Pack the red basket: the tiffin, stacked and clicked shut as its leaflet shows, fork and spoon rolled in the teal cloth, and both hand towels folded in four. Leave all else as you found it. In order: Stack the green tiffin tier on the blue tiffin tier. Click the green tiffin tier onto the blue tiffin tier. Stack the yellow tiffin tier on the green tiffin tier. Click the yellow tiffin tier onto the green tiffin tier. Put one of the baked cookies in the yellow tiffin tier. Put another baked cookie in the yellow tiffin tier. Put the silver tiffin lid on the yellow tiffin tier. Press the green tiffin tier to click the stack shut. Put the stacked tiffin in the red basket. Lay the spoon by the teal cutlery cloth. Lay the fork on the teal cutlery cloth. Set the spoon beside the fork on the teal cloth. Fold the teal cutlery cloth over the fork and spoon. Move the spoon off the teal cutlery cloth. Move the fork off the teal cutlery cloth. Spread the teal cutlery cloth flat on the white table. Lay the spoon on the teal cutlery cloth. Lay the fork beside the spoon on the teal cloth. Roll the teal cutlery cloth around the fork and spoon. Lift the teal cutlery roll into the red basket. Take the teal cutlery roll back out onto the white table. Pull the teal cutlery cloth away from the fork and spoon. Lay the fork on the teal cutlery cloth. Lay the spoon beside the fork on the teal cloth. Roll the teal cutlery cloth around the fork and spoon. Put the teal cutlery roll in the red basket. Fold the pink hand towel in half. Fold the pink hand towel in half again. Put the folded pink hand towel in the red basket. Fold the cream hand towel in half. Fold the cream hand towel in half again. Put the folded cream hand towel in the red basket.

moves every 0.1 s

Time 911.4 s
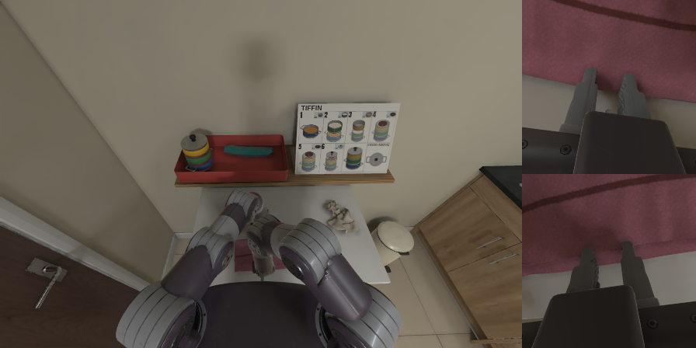C548 R503747323498596529600500508026e506622305 L502744356501600491400500490026e487627331 E500548

hold
hold
R500501499 L499501499
R500502499 L499503499
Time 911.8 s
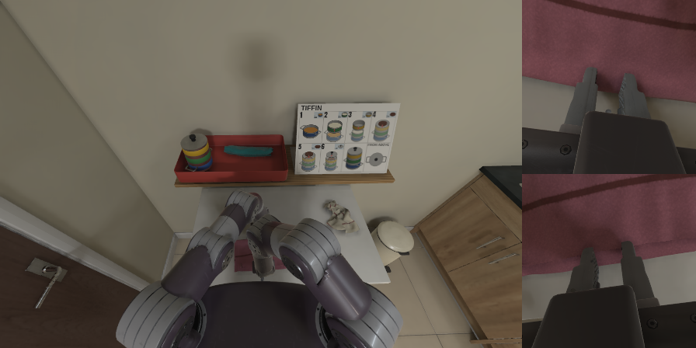C548 R503747323498596529600500508026e506623305 L502745356501600491400500491026e487627331 E500548

R500504499 L500506499
R499505499 L500507500
R499505499 L500507500
R500503499 L500505500
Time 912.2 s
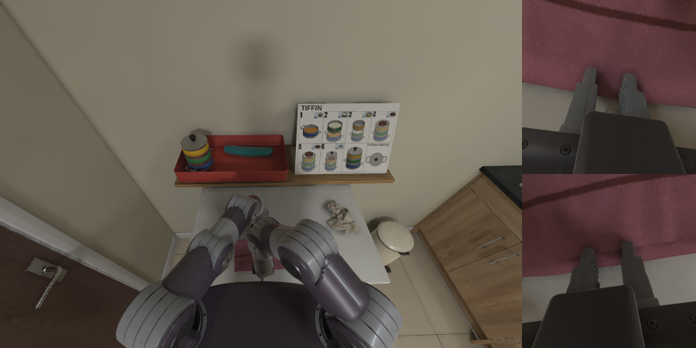C548 R503749323498596529600500508026e506625305 L502748356501600491400500491026e487631330 E500548

R500501499
hold
L500499499
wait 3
R500500500
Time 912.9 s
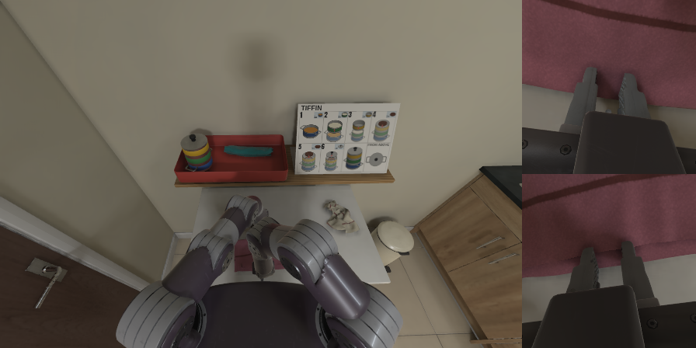C548 R503750323497596529600500508026e506625305 L502749357501600491400500491026e487632330 E500548

L500501499
R500501500 L500502499
R500502500 L500502499
L500502499
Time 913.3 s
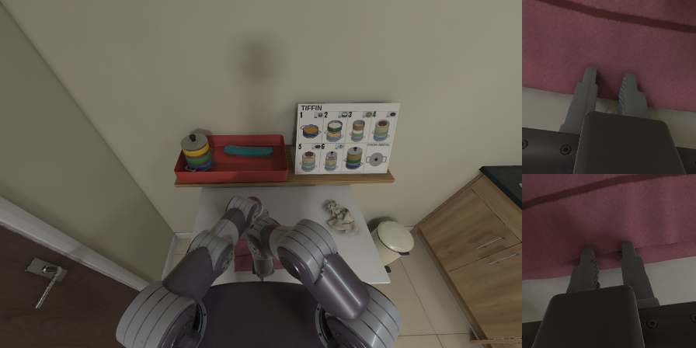C548 R503750324497596529600500508026e506626305 L502750357501600491400500491026e487633329 E500548

R500501499 L500502499
R500502499500499500495 L500502499500501500496
L500502499
R501501500500500500500
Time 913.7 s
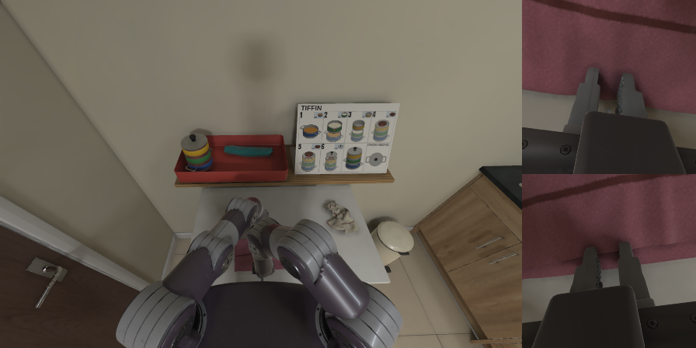C548 R503750324497596529600500509021e506626306 L502750357501600491400500491022e486634330 E500548

hold
R500501500500500500495 L500502499500500500495
R500501499
hold
hold
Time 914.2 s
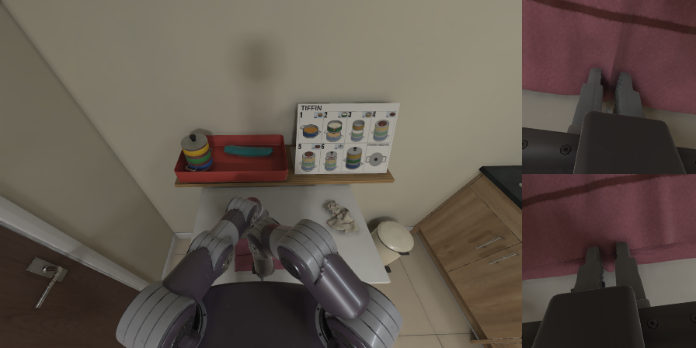C548 R503750324497596529600500509017e506626306 L502750357501600492400500491017e486634330 E500548

R500501499500500500496 L499502498500500500496
hold
hold
hold
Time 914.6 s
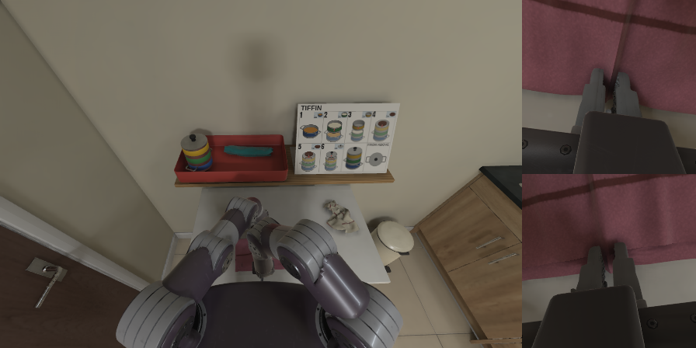C548 R503750324497596529600500509013e506626306 L501750357501600492400500491013e486634330 E500548

R501502499500500500493 L500501498500500500494
R501501499500500500493 L500501498500500500494
L500502498500500500495
hold
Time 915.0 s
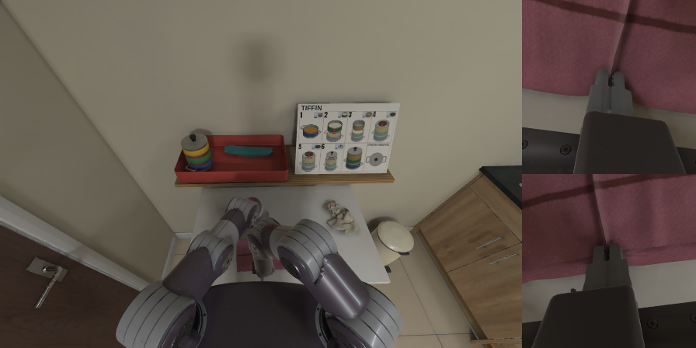C548 R503750324497596529600500509003e506626306 L502750357501600492400501491004e487633330 E500548

hold
R501502499
hold
R501501499
hold
hold
R501502499
hold
hold
R501501499
hold
hold
R501502499
hold
hold
R501501499
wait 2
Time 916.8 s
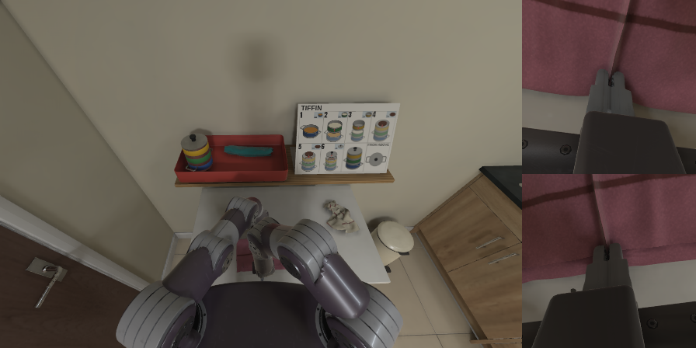C548 R503750324497596529600500509003e506626306 L502750357501600492400500491004e487633330 E500548

hold
R501502499
hold
R501501499
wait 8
R500502499
hold
hold
hold
R501501499
hold
hold
hold
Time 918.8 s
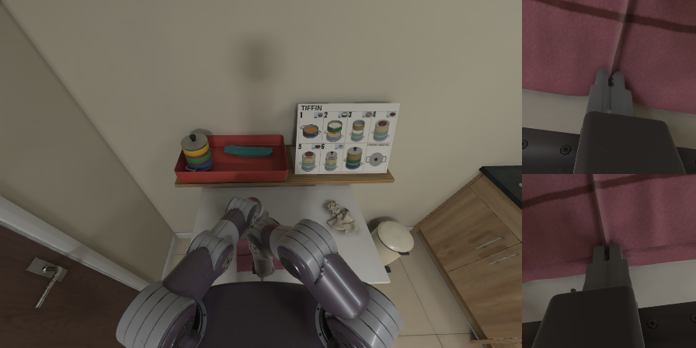C548 R503750324497596529600500509003e506626306 L502750357501600492400500491004e487633330 E500548

R500502499
hold
hold
R501501499 L499502499499500500500
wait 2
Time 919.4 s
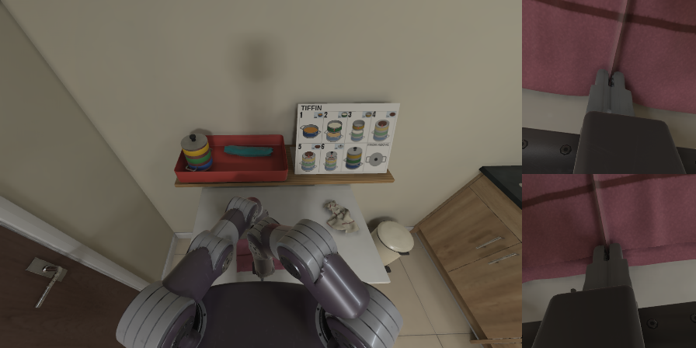C548 R503750324497596529600500509003e506626306 L501750357501600492400500491004e486634330 E500548

hold
R500501499
hold
hold
hold
R500502500
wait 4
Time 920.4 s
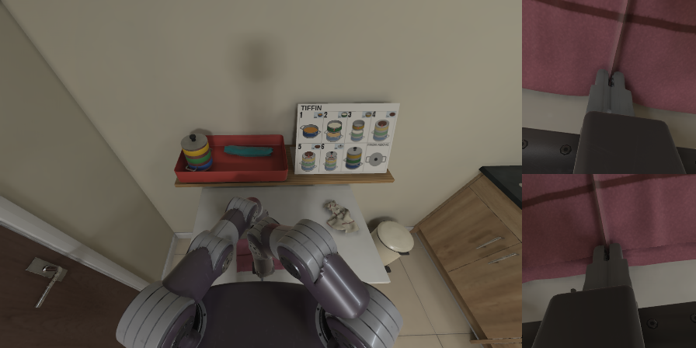C548 R503750324497596529600500509003e506626306 L502750357501600492400500491004e486634330 E500548

hold
R500501499500500500497
hold
hold
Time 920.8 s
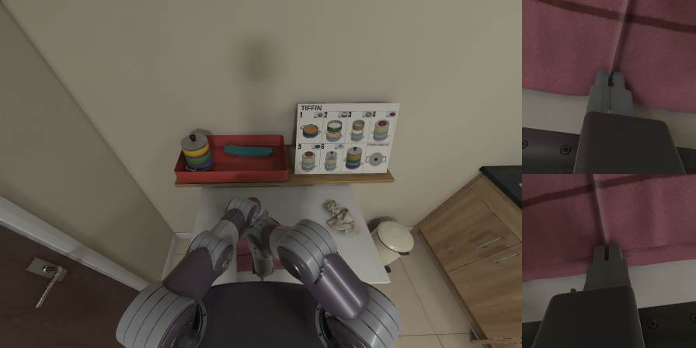C548 R503750324497596529600500509002e506626306 L502750357501600492400500491004e486634330 E500548

hold
hold
hold
hold
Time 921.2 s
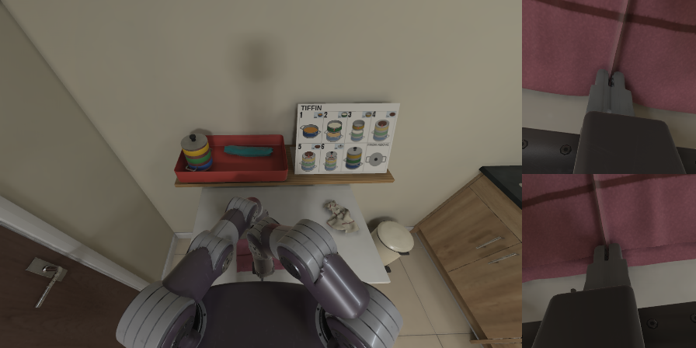C548 R503750324497596529600500509002e506626306 L501750357501600492400500491004e486634330 E500548

hold
hold
hold
hold
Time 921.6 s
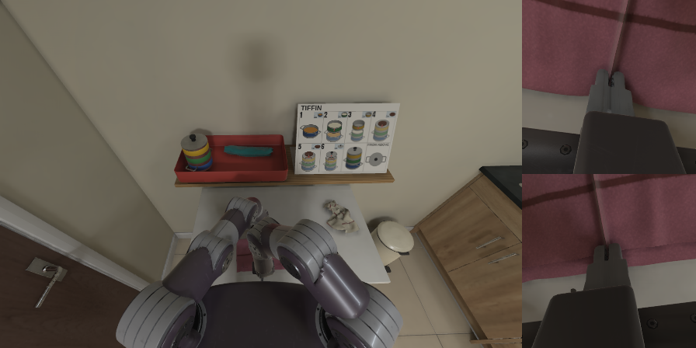C548 R503750324497596529600500509002e506626306 L502750357501600492400500491004e486634330 E500548

hold
hold
hold
R500502500
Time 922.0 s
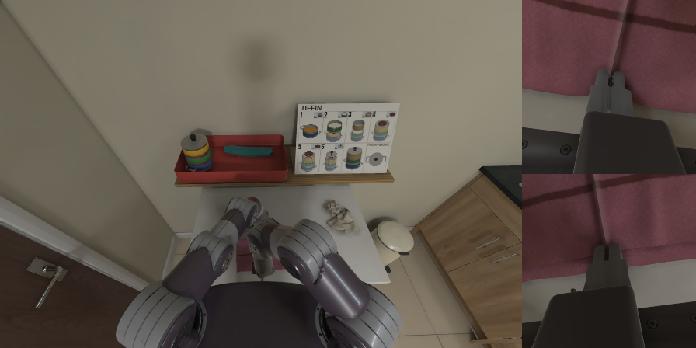C548 R503750324497596529600500509002e506626306 L501750357501600492400500491004e486634330 E500548

hold
hold
hold
hold
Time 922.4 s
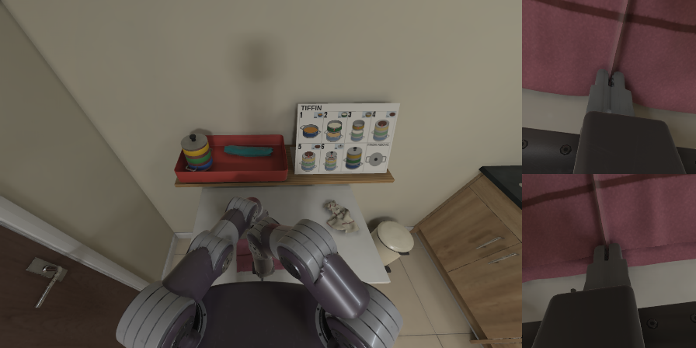C548 R503750324497596529600500509002e506626306 L502750357501600492400500491004e486634330 E500548

hold
hold
hold
hold
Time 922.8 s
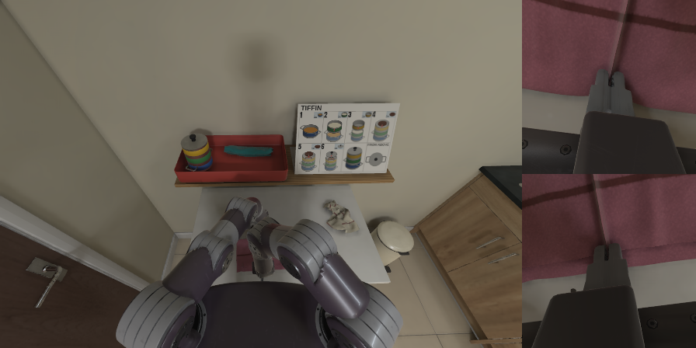C548 R503750324497596529600500509002e506626306 L501750357501600492400500491004e486634330 E500548

hold
hold
hold
hold
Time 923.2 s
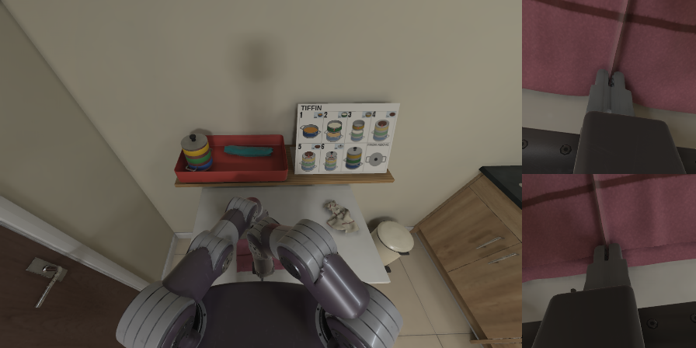C548 R503750324497596529600500509002e506626306 L501750357501600492400500491004e486634330 E500548

hold
hold
hold
hold
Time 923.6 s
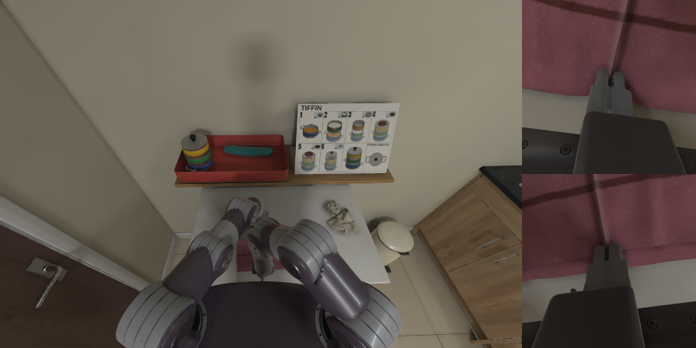C548 R503750324497596529600500509002e506626306 L501750357501600492400500491004e486634330 E500548

hold
hold
hold
hold
hold
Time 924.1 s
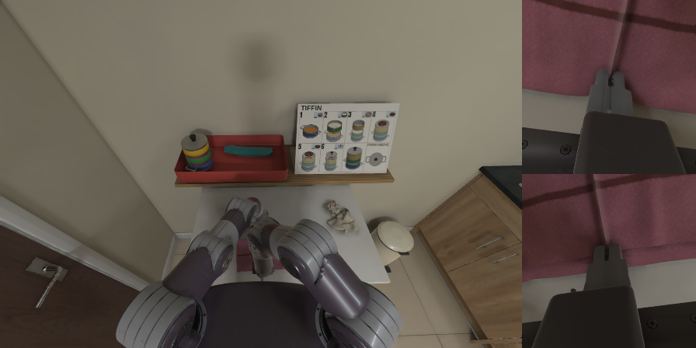C548 R503750324497596529600500509002e506626306 L501750357501600492400500491004e486634330 E500548

hold
hold
hold
hold
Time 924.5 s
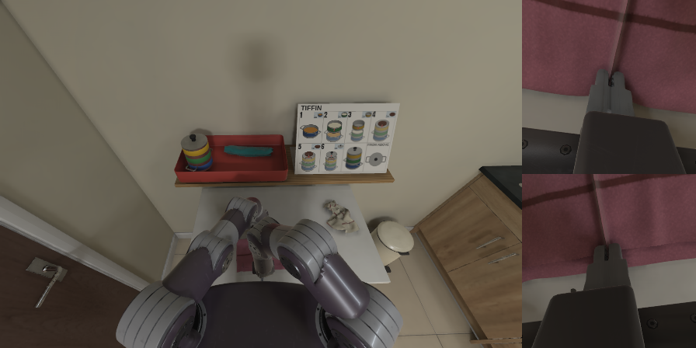C548 R503750324497596529600500509002e506626306 L501750357501600492400500491004e486634330 E500548

hold
hold
hold
hold
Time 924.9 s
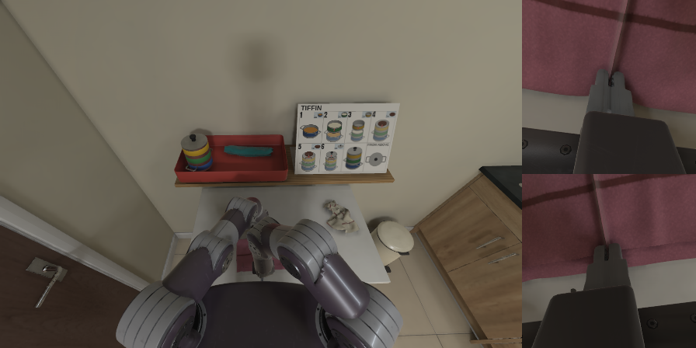C548 R503750324497596529600500509002e506626306 L501750357501600492400500491004e486634330 E500548

hold
L500502499
hold
hold
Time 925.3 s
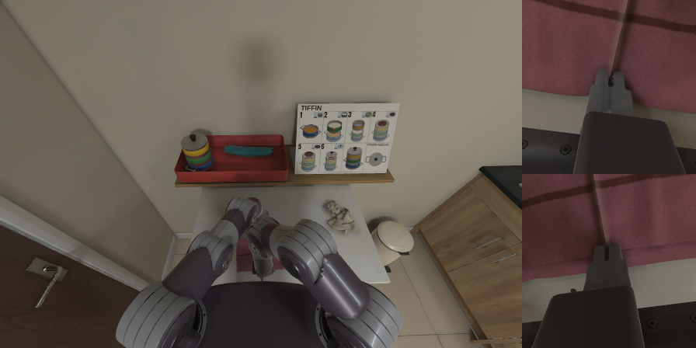C548 R503750324497596529600500509002e506626306 L502750357501600492400500491004e486634330 E500548

hold
hold
hold
hold
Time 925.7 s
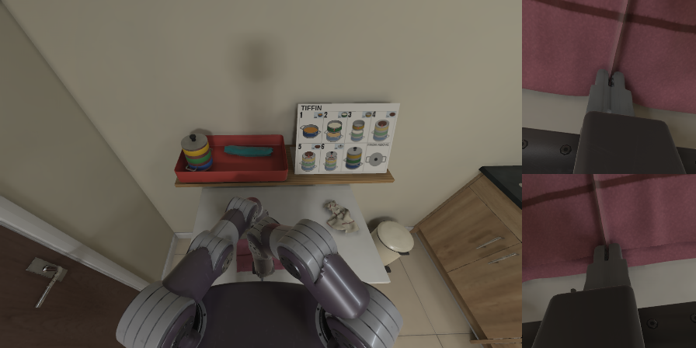C548 R503750324497596529600500509002e506626306 L502750357501600492400500491004e486634330 E500548

hold
hold
hold
hold
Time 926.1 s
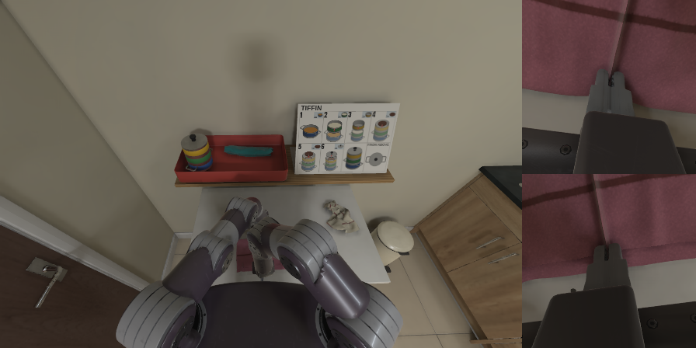C548 R503750324497596529600500509002e506626306 L502750357501600492400500491004e486634330 E500548

hold
L500502499
hold
hold
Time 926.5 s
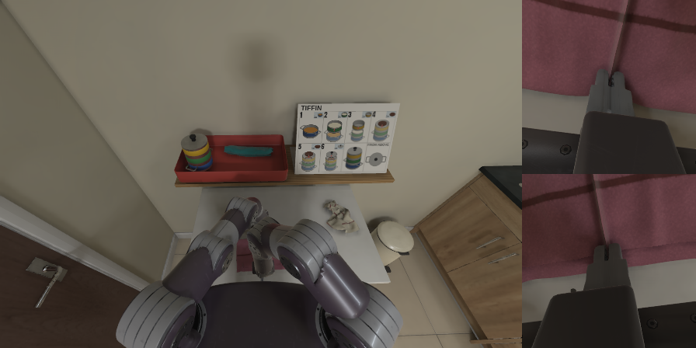C548 R503750324497596529600500509002e506626306 L502750357501600492400500491004e487634330 E500548

hold
hold
hold
hold
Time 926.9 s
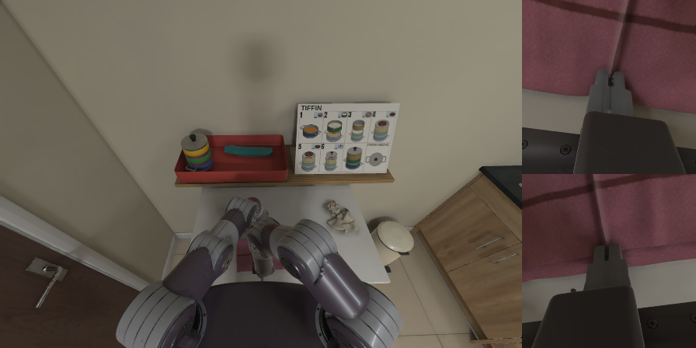C548 R503750324497596529600500509002e506626306 L502750357501600492400500491004e487634330 E500548

hold
hold
hold
hold
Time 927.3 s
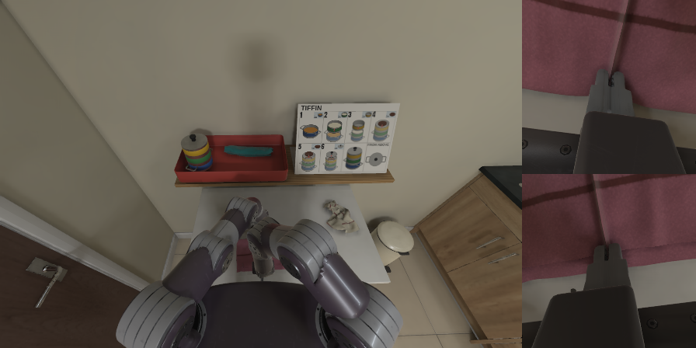C548 R503750324497596529600500509002e506626306 L502750357501600492400500491004e487634330 E500548

R501499500 L500498499
R501495500500501500500 L500494499
R500488500 L500487499
R500482499501501500500 L500482498500501501500
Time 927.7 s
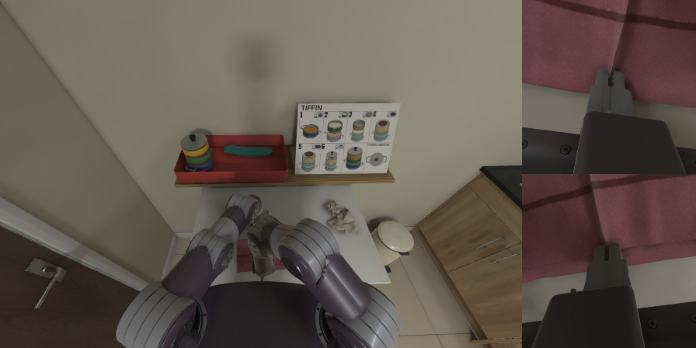C548 R503747323498596529600500508002e506624305 L501747356501600492400500491004e487630330 E500548

R501479499501501500500 L499478497
R501478499 L499476498
R501476499499498500500 L499475498500498500500
R501473500498495500500 L498473499500495500500
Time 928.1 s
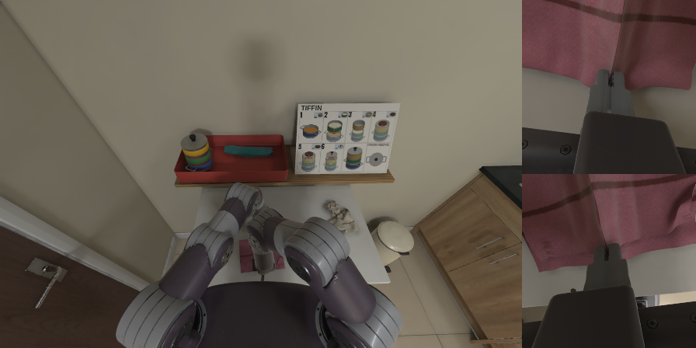C548 R504738323497596529600500510002e506615306 L501737356501600492400500490004e488620332 E500548

R503469500498492500500 L495469498501491500500
R504467499498490499500 L493466497501490500500
R504467499497489499500 L491466497501489500500
R505469500497488499500 L490469497501489500500
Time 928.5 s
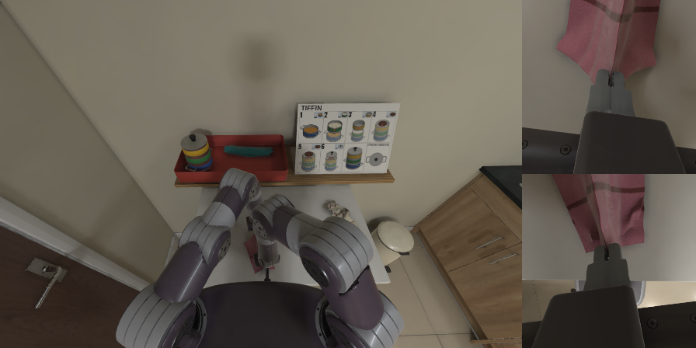C548 R505726323494597525598500522002e510601307 L498725355502600494402501478004e486605332 E500548

R506473502498487499500 L490474496502487500500
R505479502499486499500 L491479496502486499500
R503488501500490499500 L494488497501490499500
hold
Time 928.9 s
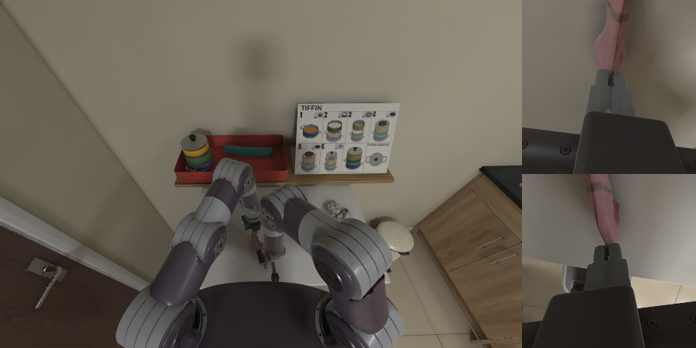C548 R507717324491597522592500538002e515592308 L495716354504600497408503461004e483595332 E500548

hold
hold
hold
hold
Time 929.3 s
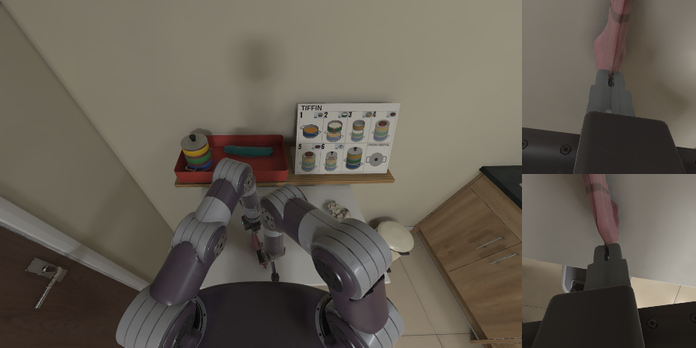C548 R507717324491597522592499539002e515592308 L495716354504600497408503461004e483595332 E500548

hold
hold
hold
hold
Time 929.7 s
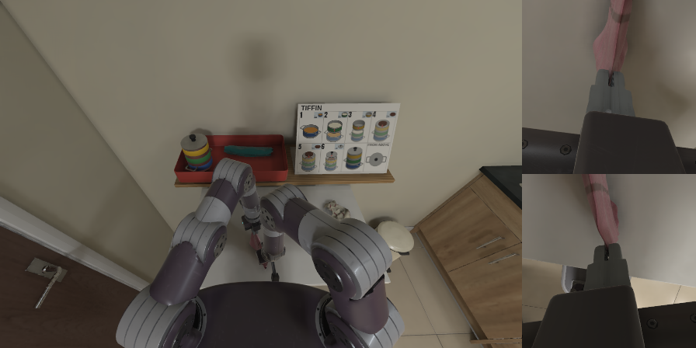C548 R507717324491597522592499539002e515592308 L495716354504600497408503461004e483595332 E500548

hold
hold
hold
hold
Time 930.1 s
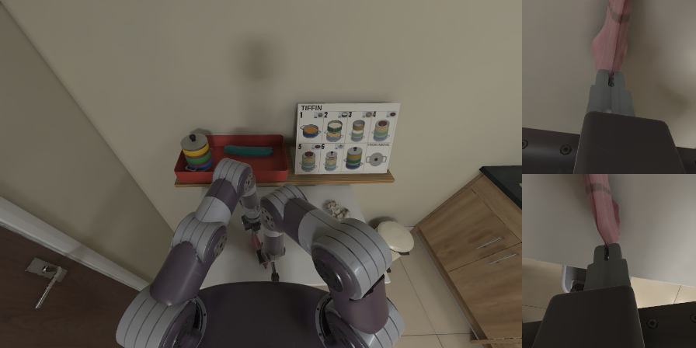C548 R507717324491597522592499539002e515592308 L495716354504600497408503461004e483595332 E500548

hold
hold
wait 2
Re504500495 Le501501500
Re509501488 Le501501500
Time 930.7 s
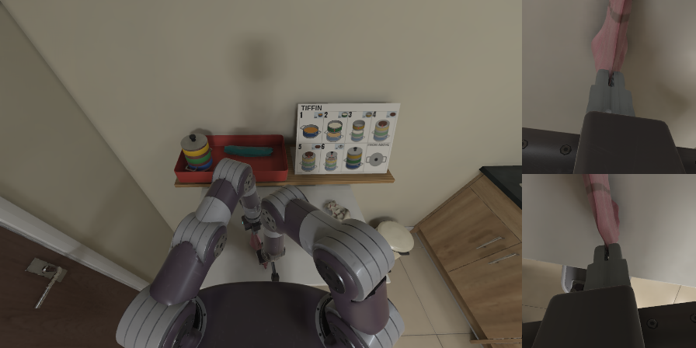C548 R507717324491597522592499539002e515592307 L495716354504600497408503461004e483595332 E500548

Re512502483 L500499499e500500500
R501499499e512503483 Le500500500
Re512503484 Le500500500
Re510504486 Le500500500
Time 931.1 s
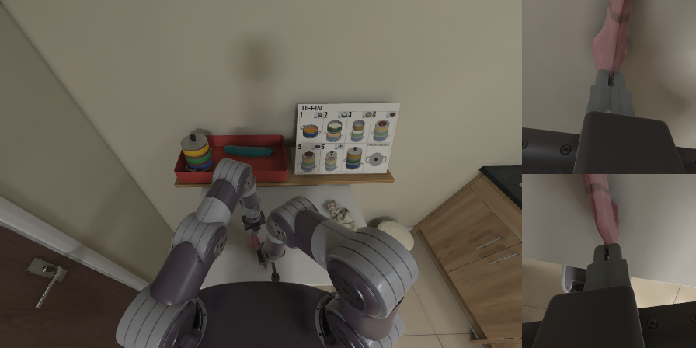C548 R507717325491597522592500539002e520593300 L495716354504600497408503461004e483595332 E500548

R500499500500500499500e508504488 Le500500500
Re506503491
R500496500500497500500 L498497499501497500500
R502493500500494499500 L496493498502494500500
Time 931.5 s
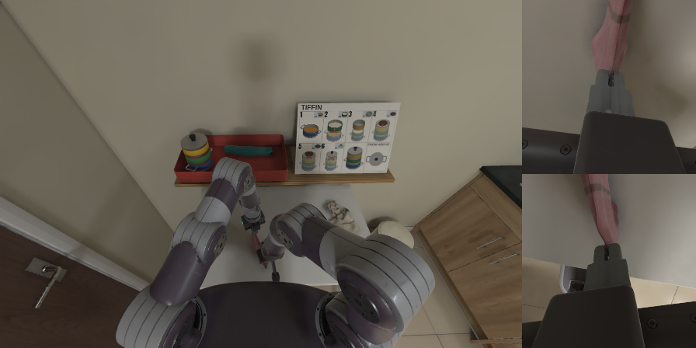C548 R507716325491597522591499541002e523594296 L494715354504600498409503459004e483594332 E500548

R504488502499490498500 L493488497502490500500
R505485504498486497500 L490485496502486500500
R505481506498484497500 L489482495502484500500
R505480506498484497500 L489481495503483500500
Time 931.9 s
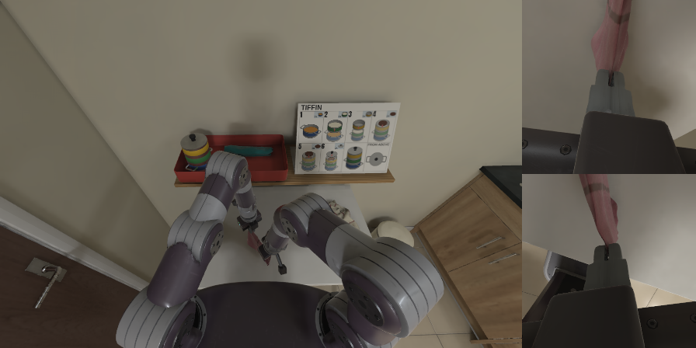C548 R509710327491598518583497556002e525588298 L491710353505600502417505444004e481587331 E500548

R504480506498484497500 L489480495503483499500
R504480507499484497500 L489479495503484499500
R503479508499484497500 L490479496503484500500
R502478508498483497500 L491479496503483500500
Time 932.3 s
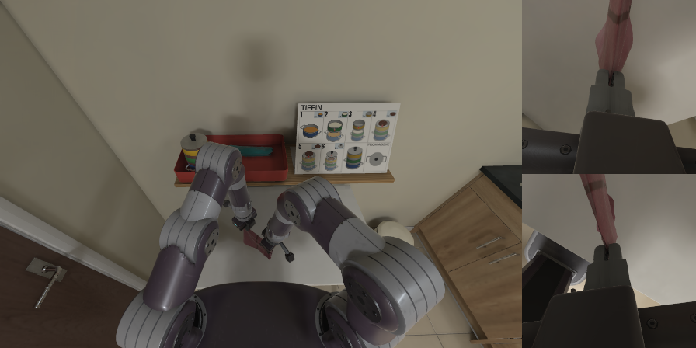C548 R510701331491599514565496576002e526579302 L486700351504600508435509424004e478578328 E500548

R501478508499483497500 L491479495502483500500
R500478510500484497500 L491478494500484499500
R499478511500484496500 L491477494499484499500
R499478512500484496500 L491476495499483499500
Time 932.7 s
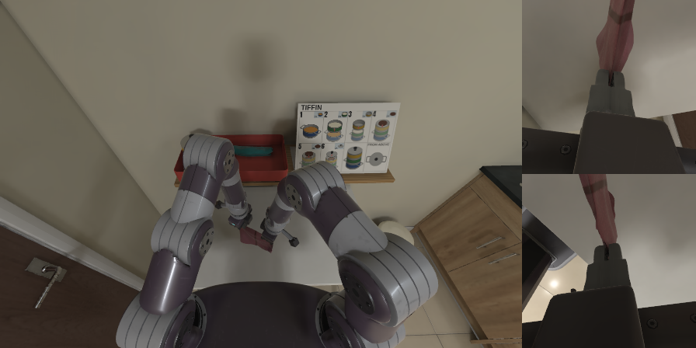C548 R510691335492599511545493589002e526571305 L482691349504599510455510411003e475569324 E500548

R500477513501484497500 L492476495500483499500
R500476514501484497500 L493475496500483499500
R499474514500483497500 L493474495500483500500
R499473514500483497500 L494473495499484500500
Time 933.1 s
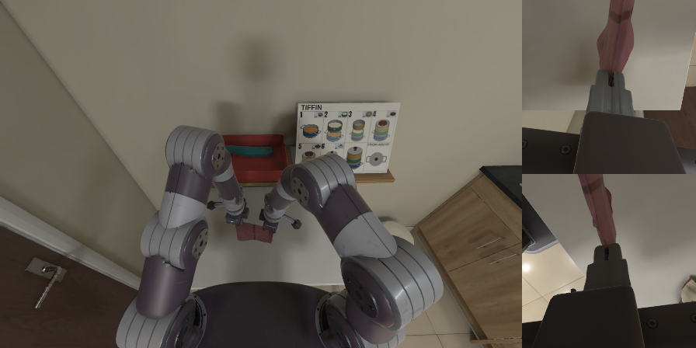C548 R510681341494599510521492597002e528565304 L479681348503599511478511403003e471560318 E500548

R499472515501484497500 L495471497499484499500
R500470515501484496500 L496468498500483499500
R500466514501487497500 L497465500501486499500
R501461514502492498500 L499461502502491499500
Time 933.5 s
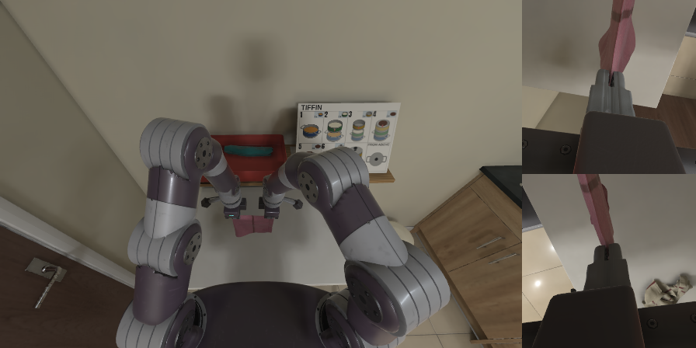C548 R509668348495599511501489599002e531559301 L478667347503599512499512401003e469551309 E500548

R501455513503496500500 L500455506503496500500
R501449513504498501500 L500448511504498500500
R501445514505500501500 L499445516504500500500
R501444516505501500500 L499444519504500499500
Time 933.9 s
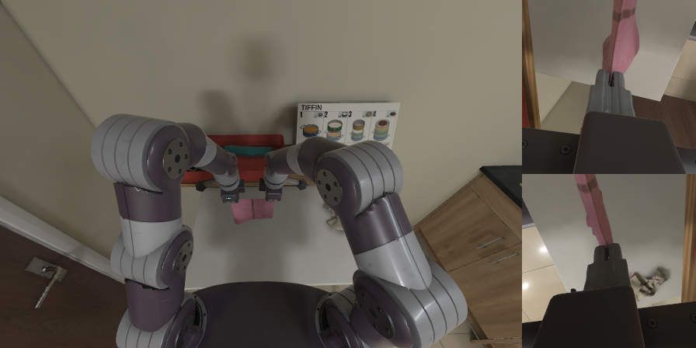C548 R509646354493598517498483599002e535550294 L478645353503598518502518402003e465541297 E500548

R501449518504501500500 L499449521504500500500
R501453521504501501500 L499453524505500500500
R501457525505501501500 L500457527505500500500
R501461528505500500500 L500460529504500500500
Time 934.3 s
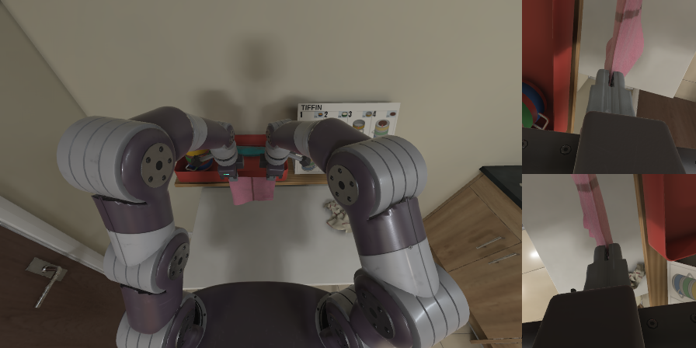C548 R509627364492597523499477597002e537545291 L478626363504597524503524403003e462538290 E500548

R501468527504500500500 L500468526504500500500
R501477522503501500500 L499477522
R501487512 L499486513502500500500
R501494504
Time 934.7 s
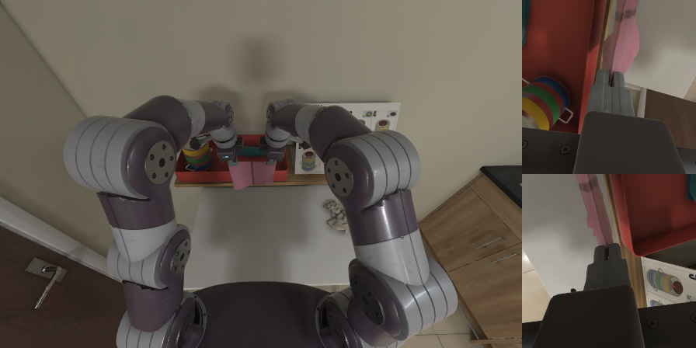C548 R509619371491596525499475597002e537545294 L478618370505596526503526404003e462539291 E500548

R501498499501500500500 L500498500
hold
R501501499
hold
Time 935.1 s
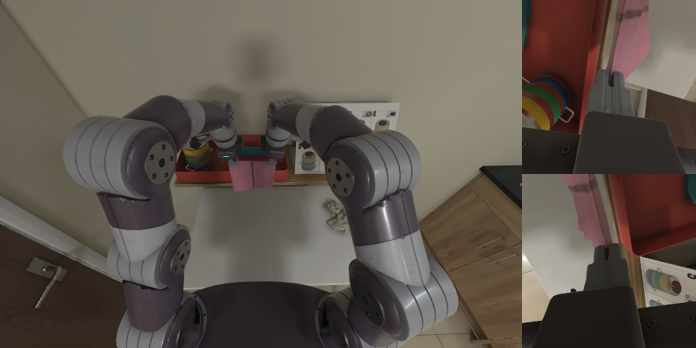C548 R509618371491596526499474596002e537545294 L478618370505596527503527404003e462539292 E500548

hold
hold
hold
hold
